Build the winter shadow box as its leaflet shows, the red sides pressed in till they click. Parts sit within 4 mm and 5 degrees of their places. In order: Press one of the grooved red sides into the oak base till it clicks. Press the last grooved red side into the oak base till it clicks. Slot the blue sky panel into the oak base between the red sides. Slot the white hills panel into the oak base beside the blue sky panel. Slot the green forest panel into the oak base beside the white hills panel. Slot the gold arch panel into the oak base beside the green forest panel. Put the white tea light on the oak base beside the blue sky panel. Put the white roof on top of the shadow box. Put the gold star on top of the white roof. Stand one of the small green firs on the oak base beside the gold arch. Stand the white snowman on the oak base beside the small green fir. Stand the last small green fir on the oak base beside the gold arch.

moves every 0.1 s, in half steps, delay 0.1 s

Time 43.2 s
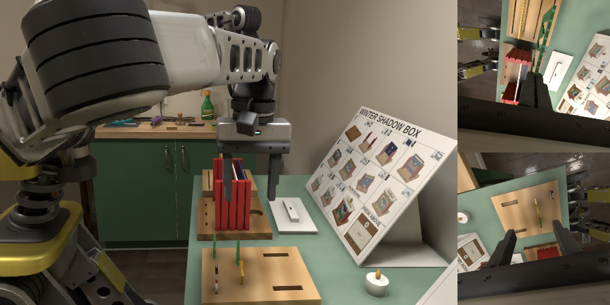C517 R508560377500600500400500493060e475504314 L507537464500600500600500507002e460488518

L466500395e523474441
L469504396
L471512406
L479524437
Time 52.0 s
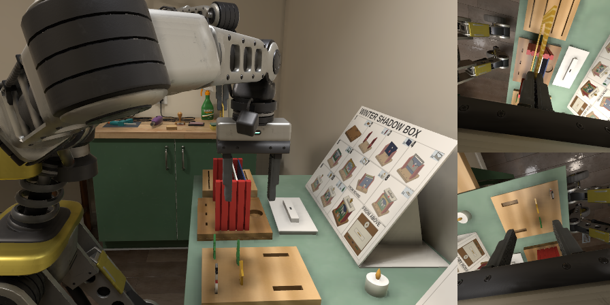C517 R508560377500600500400500493060e475504314 L495537455500600500600500506002e457481513

L497512406e536486428
L499524438
L500532471
L500524493
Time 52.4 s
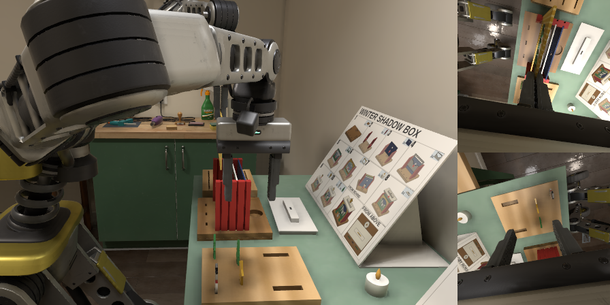C517 R508560377500600500400500493060e475503314 L494540438500600500600500507002e463480502

L500510500500498500500
hold
L500500500500500500500
hold
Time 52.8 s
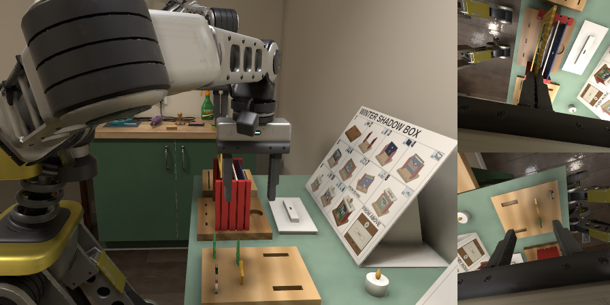C517 R508560377500600500400500493060e475503314 L494543438500600500600500507002e463480502

hold
L498504501
L498510501
L500512500
L500510500
hold
